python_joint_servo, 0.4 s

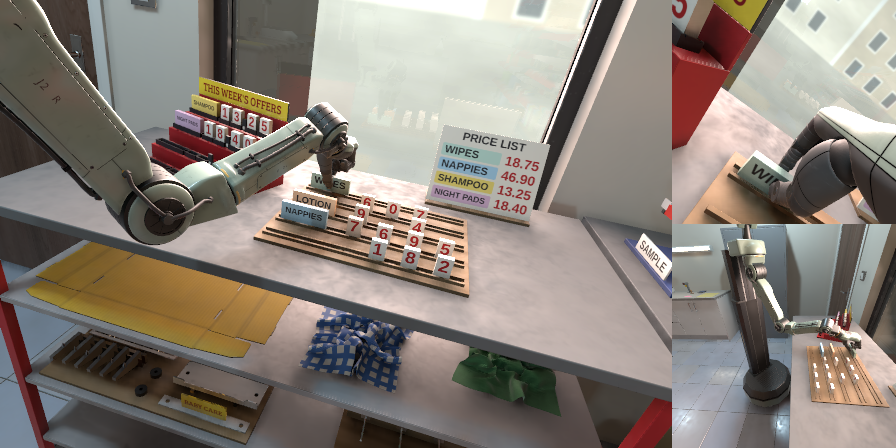R joints -10 25 87 28 -62 -32, 743 229 899, 25 22 -94, 72 60 33, 0, tips 20 41 149, 22 68 150, 8 52 87, -13 48 78. Torso joints 624. Base. Camera 173 -541 1269, 55 70 -46, 82 -56 14
arm.servo_j([-0.169, 0.430, 1.514, 0.497, -1.083, -0.560])
arm.gripper.move(0.000)
arm.move_thumb(0.020, 0.041, 0.149)
arm.move_index(0.022, 0.068, 0.150)
arm.move_middle(0.008, 0.052, 0.087)
arm.move_ring(-0.013, 0.048, 0.078)
torso.move(0.624)
base.move(0.000, 0.000, 0.000)

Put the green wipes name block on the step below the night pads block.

arm.servo_j([-0.179, 0.441, 1.664, 0.444, -1.214, -0.454])
arm.move_thumb(0.020, 0.049, 0.147)
arm.move_index(0.023, 0.061, 0.148)
arm.move_middle(0.008, 0.052, 0.082)
arm.move_ring(-0.013, 0.048, 0.073)
